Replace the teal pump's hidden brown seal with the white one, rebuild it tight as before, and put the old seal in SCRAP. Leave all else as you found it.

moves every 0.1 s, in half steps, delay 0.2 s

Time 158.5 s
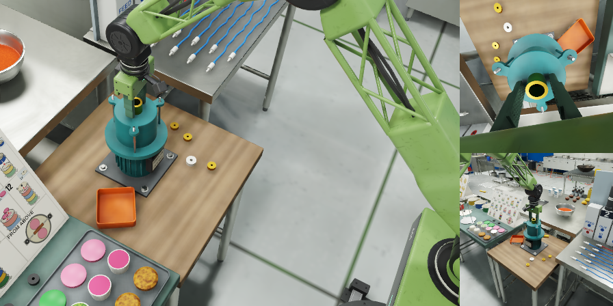C551 R468742468500600500463500407040e545602429

hold
hold
hold
hold
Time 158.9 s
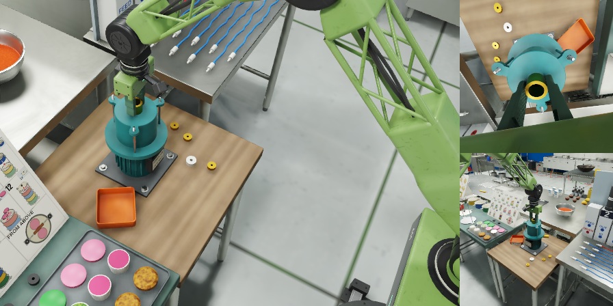C551 R468742468500600500463500407034e545602429

R500476500
R500448500
R500414500
R500394500
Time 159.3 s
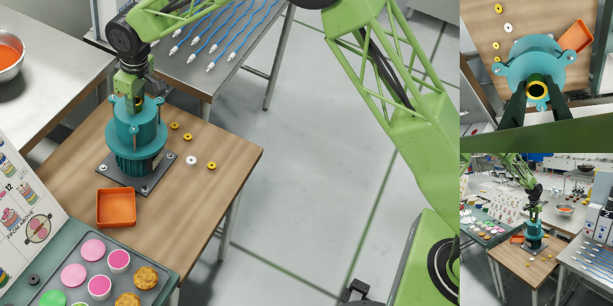C551 R468737468500600500463500407034e547600428

R500396500
R503410497
R515432484
R532444466
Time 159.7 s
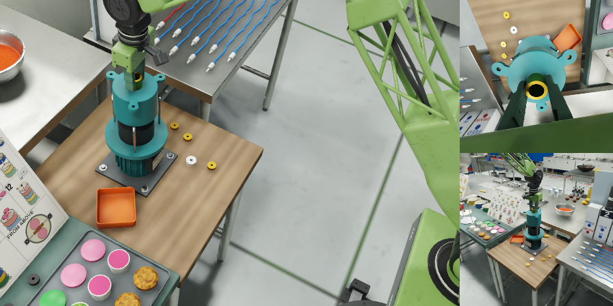C551 R468717468500600500463500407034e555591424

R554464447
R571484432
R577510427
R574532429
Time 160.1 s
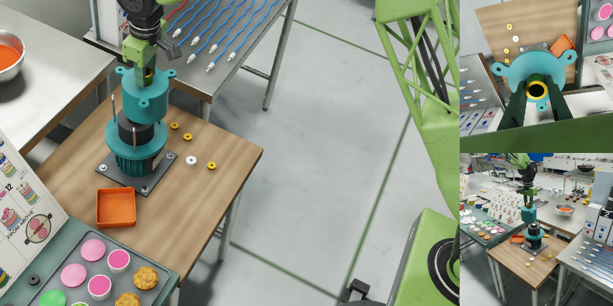C551 R479709457500600500463500407034e565580416

R565556437
R557570447
R547584456
R536592462
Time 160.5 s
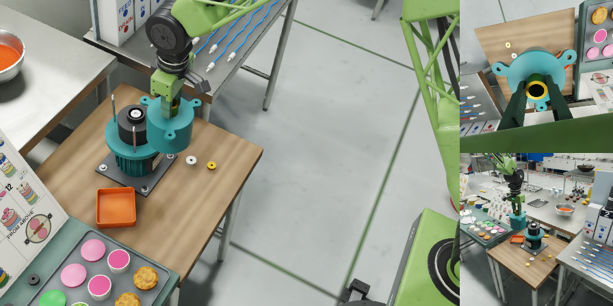C551 R494721443499600500463500407034e569576411

R530598471
R525600477
R519602483
R515604487
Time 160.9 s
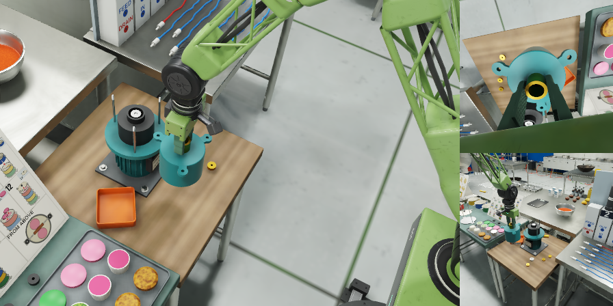C551 R500744436500600500463500407034e559583413

R509602492
R506596495
R503578497
R503558497
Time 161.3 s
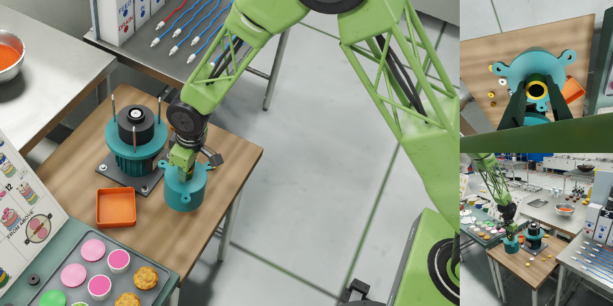C551 R503767434500600500463500407034e545597418

R501534499
R501518499
R501508499
R500506500
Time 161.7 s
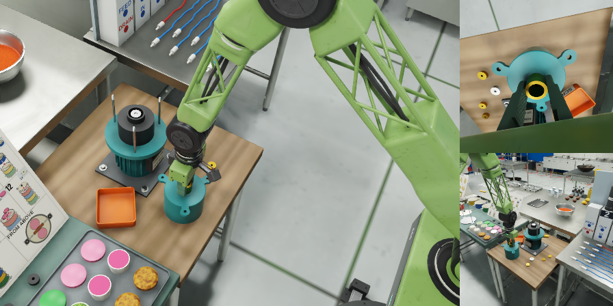C551 R503777434500600500463500407034e539605420

hold
hold
R500504500500500500510
hold
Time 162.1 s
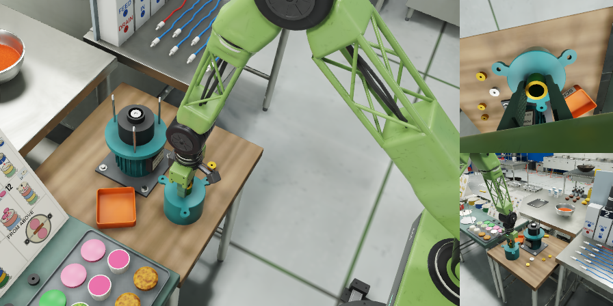C551 R503778434500600500463500407034e538605420

hold
hold
R500494500
R500466500
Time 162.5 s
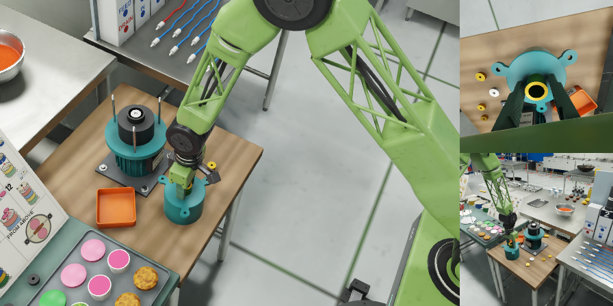C551 R503778434500600500463500407044e538606420

R499434501500502500514
R494408508
R485402516500502500500
R471402528500504500500
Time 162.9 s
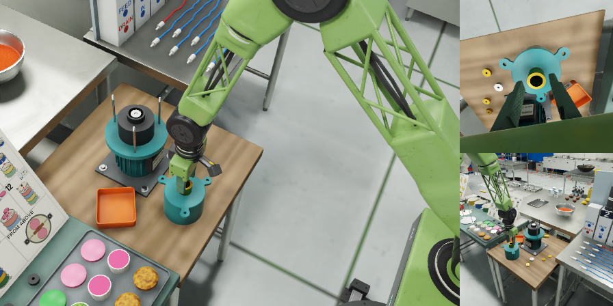C551 R502766435500600500462500407057e546596417

R458410540
R447422552500502500500
R441430557500502500500
R435440563500504500500
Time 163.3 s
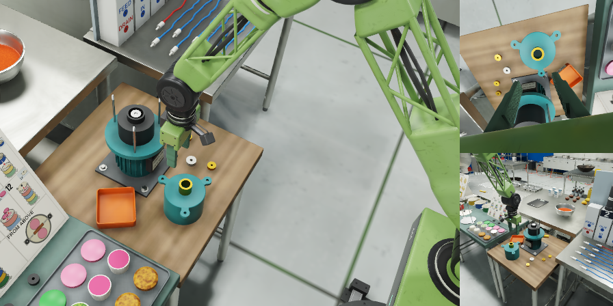C551 R494745443500600500460500408058e555588417

R431452567
R426466571500502500500
R428482569500502500500
R438508560500502500500
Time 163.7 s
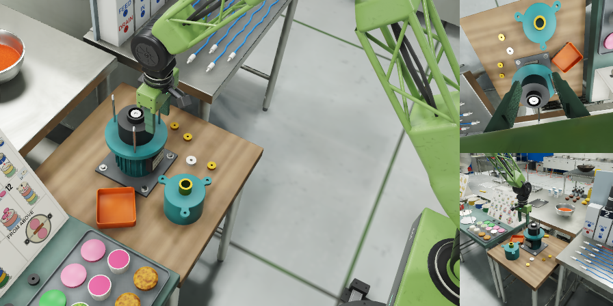C551 R479734458500600500458500409058e554591422

R453530547501504501500
R473536527
R490534509501502501500
R497522503
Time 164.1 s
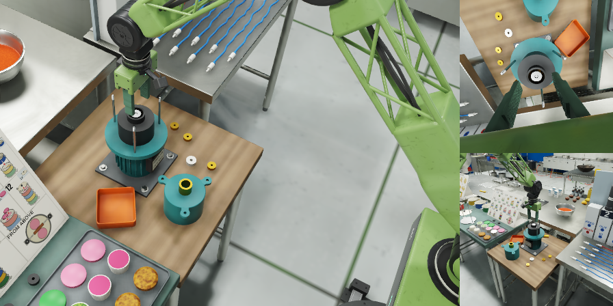C551 R468739468500600500456500410058e547600428

R500514500500502500500
hold
hold
hold
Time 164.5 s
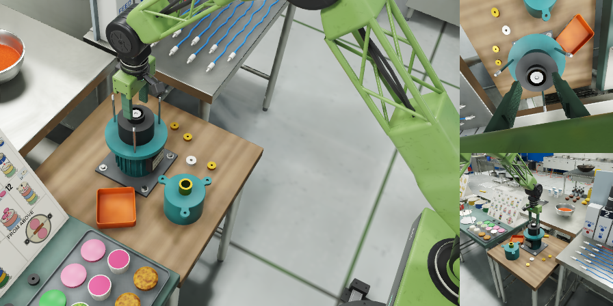C551 R468742468500600500455500411058e545602429

R499514499
R499528499
R499530501
R500522500
R500516500
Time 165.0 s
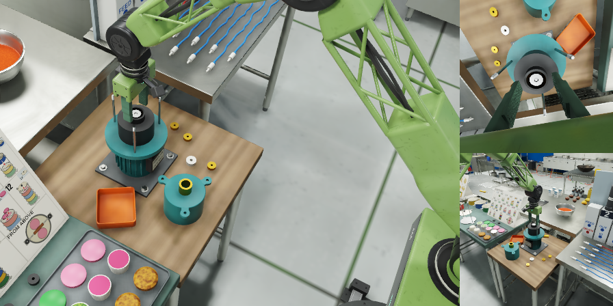C551 R468746468500600500455500411058e543604430

R500512500
hold
hold
R500500500500500500460
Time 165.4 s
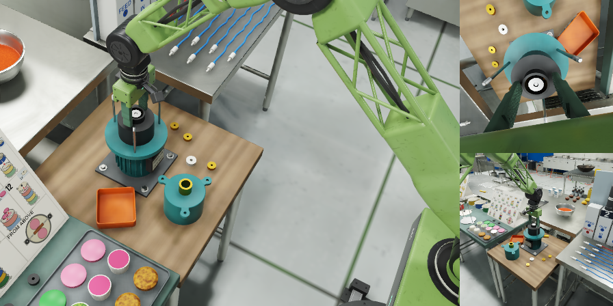C551 R468749468500600500455500411058e542606431

R500502500500500500460
R500500500500500500460
R500500500500500500460
R500500500500500500490
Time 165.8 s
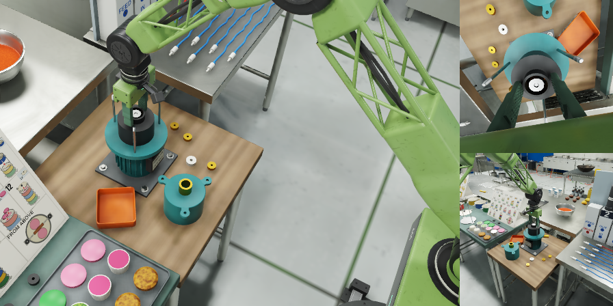C551 R468749468500600500455500411046e542606431

R500500500500500500490
R500500500500500500490
hold
hold
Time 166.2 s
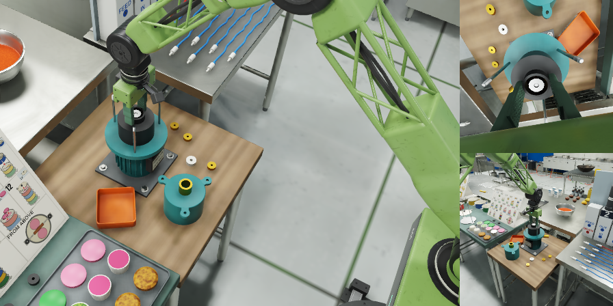C551 R468749468500600500455500411045e542606431

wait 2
R500480500
R500456500
R501426499
R499408499
R500400500
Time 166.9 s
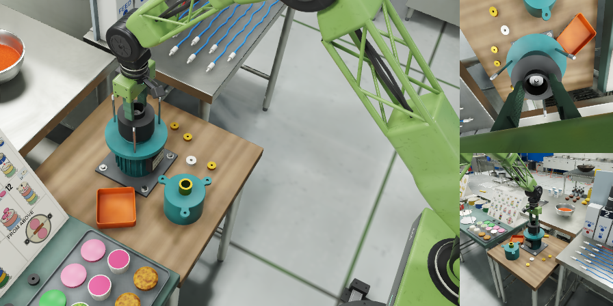C551 R468740468500600500455500411045e546601429

R500402503
R495418512
R489436526
R480462553
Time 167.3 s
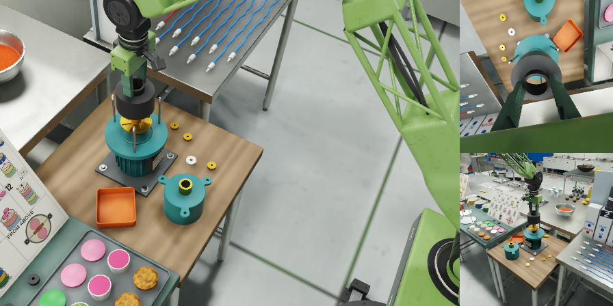C551 R468719469500600500455500411045e554593425

R473484572
R470512583
R469536586
R471552582
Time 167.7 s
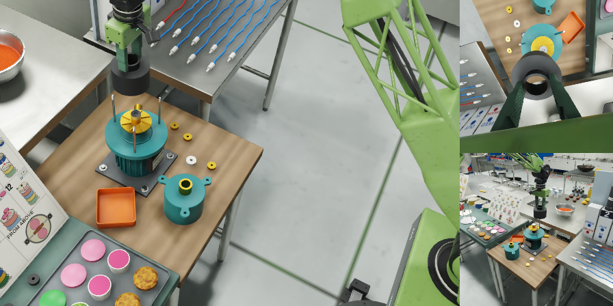C551 R462715483500600500455500411045e551598433

R473562578
R475570568
R478578562
R481584554
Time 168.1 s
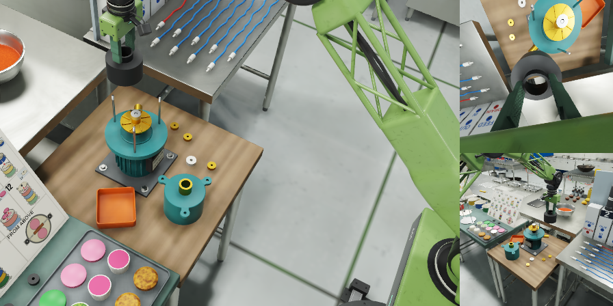C551 R456728500501600500455500411045e543614445

R483590547
R486592539
R488596532
R490598525
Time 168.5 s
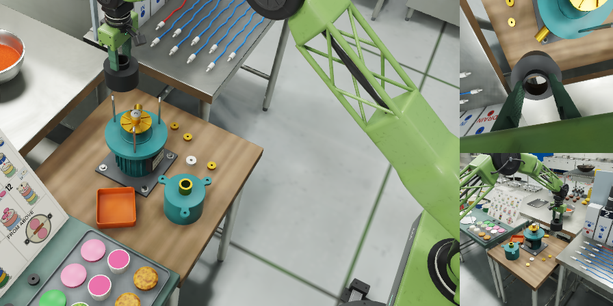C551 R452748511500600500455500411045e537630455

R492598521
R495594515
R498590510
R498574504
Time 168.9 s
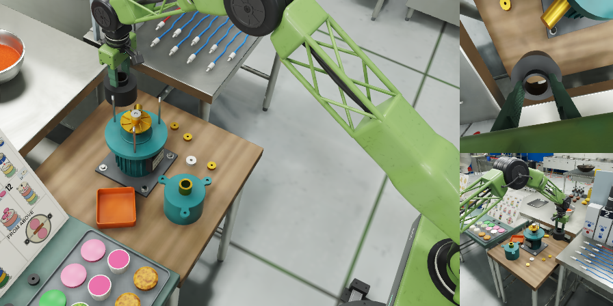C551 R451770516500600500455500411045e531645460

R499556501
R500532500
R500522500
R500514500
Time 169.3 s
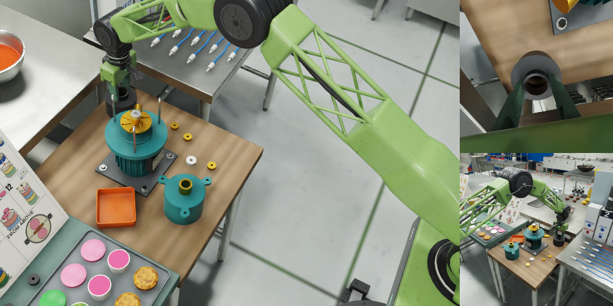C551 R450783516500600500455500411045e528653463

R500508500
hold
R500502500
hold
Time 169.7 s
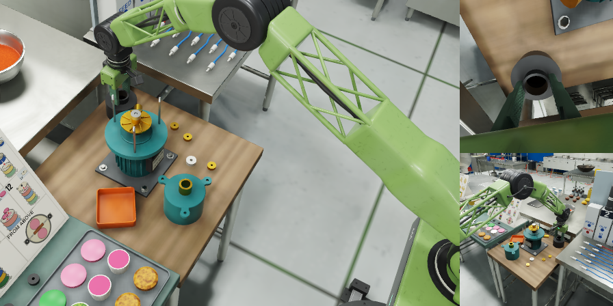C551 R450785516500600500455500411045e528654463

hold
R500504500500500500510
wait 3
R500486500500506500500
R500464500500516500500
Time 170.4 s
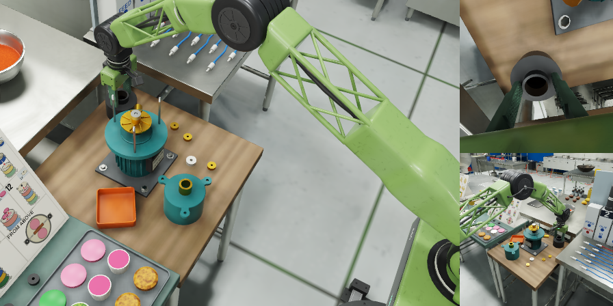C551 R450785516500600500455500411055e528655463

R502436496500526500481
R503414492500530500500
R507404481500532500500
R512402468500534500500
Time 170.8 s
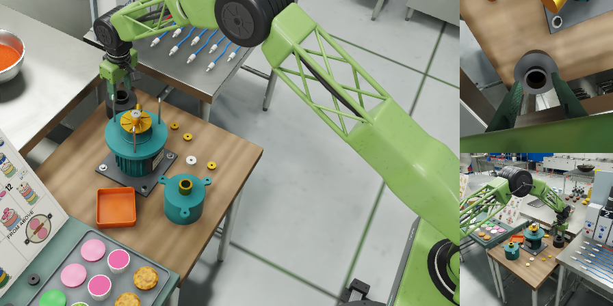C551 R451775516500600500443500418053e531646461

R515406457500534500500
R519414446500534500500
R522420435499534499500
R527428428499532499500
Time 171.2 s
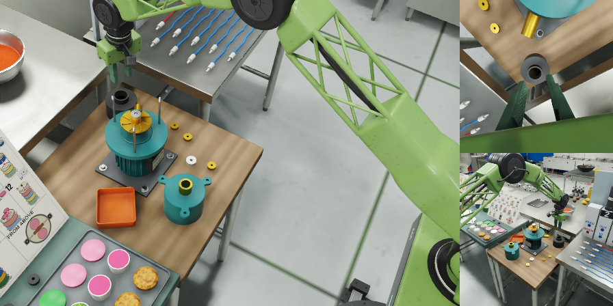C551 R453754508499600500424500435036e537628452

R529438421500532500500
R531448414500534500500
R532462410499534499500
R534478406499532499500
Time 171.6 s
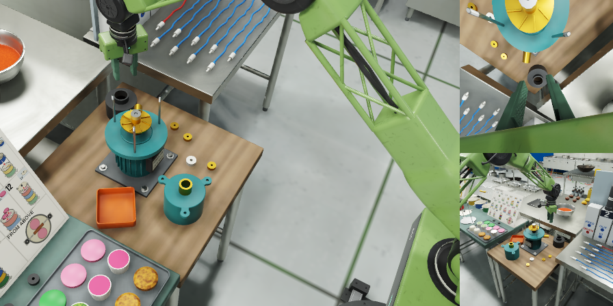C551 R459739492499600501410500457036e543610440

R529496415499532499500
R525520432499534499500
R515536457499534499500
R507536478500532500500
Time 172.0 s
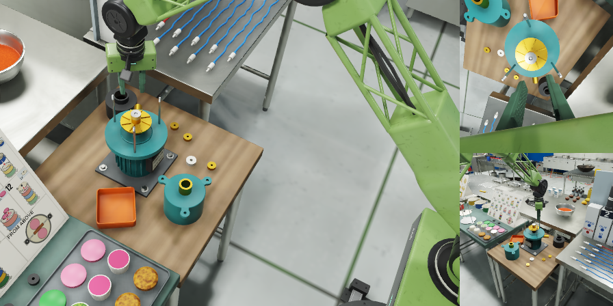C551 R466736472500600500402500481036e547601430

R503528492500528500500
R501518499500520500500
R500508500500510500500
hold
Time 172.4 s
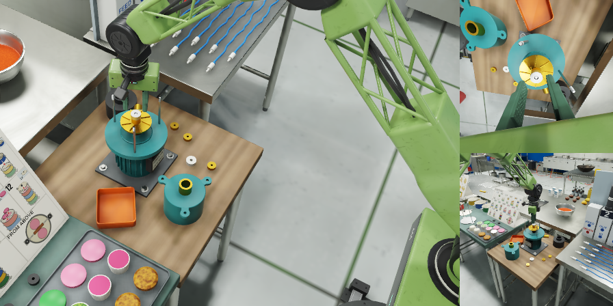C551 R468743468500600500400500504036e545602429

R499500501
hold
hold
R500516500
